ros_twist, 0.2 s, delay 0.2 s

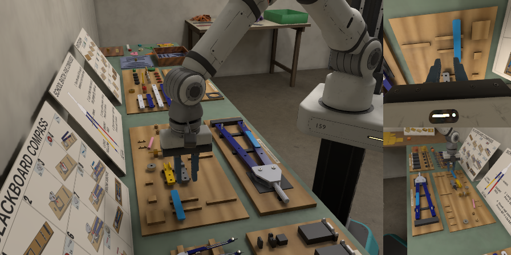R 627 -237 70, 0 0 -100, 72 -70 0, 26. Base. Camera 1147 132 511, -74 -50 -44, -55 83 -1

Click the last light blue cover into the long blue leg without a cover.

twist: {linear: {x: 0.023, y: -0.002, z: -0.042}, angular: {x: 0.00, y: 0.00, z: 0.00}}
gripper: {position: 0.026}
cmd_vel: {linear: {x: 0.000, y: 0.000}, angular: {z: 0.00}}
